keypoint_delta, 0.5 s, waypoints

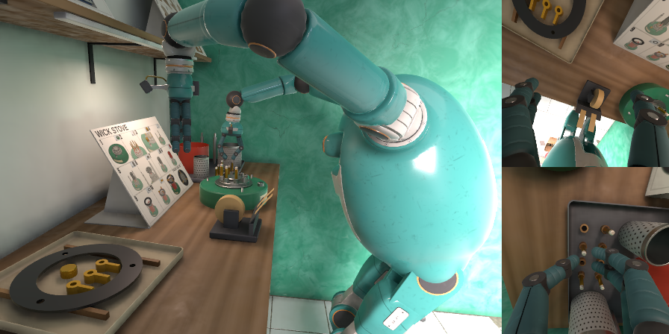R -80 284 1323, -7 100 -3, -100 -7 -2, 16, tips 0 -17 146, 12 17 147, -12 16 146. L -158 123 729, -1 100 1, -24 -1 97, 126, tips 0 75 145, 12 -74 147, -12 -74 147. Base. Camera 386, 1 24 97, 100 -4 0

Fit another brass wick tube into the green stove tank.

R501515511495499501504500501t500499499i500499500m500500500 L500500500500501500500501500 B500500500
